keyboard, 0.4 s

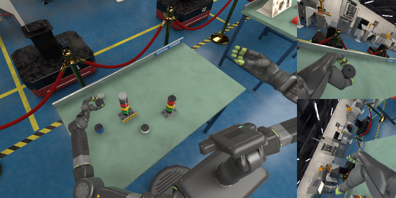R 336 408 473, -93 -7 35, 32 27 91, 96, tips 15 -12 123, 21 106 124, 4 106 125, -13 107 122, -28 104 102. L -298 855 547, 60 53 59, 70 0 -71, 42, tips 15 -18 124, 24 -76 125, 6 -76 125, -10 -41 57, -21 -41 52. Base. Camera 970, 1 83 56, 100 -1 0

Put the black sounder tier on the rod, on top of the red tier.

R> s1 L> d49 r64 s49 q4 x15 thumb 0 -4 -1 index 0 3 0 middle 0 1 1 ring -1 -2 -2
